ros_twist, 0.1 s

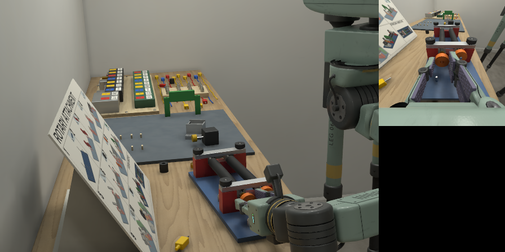R 653 47 52, -42 -87 -26, -90 44 0, 30. Base. Camera 1323 672 483, -62 -73 -29, -76 65 -5

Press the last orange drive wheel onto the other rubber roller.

twist: {linear: {x: -0.010, y: -0.016, z: 0.001}, angular: {x: 0.00, y: 0.00, z: 0.00}}
gripper: {position: 0.021}
cmd_vel: {linear: {x: 0.000, y: 0.000}, angular: {z: 0.00}}
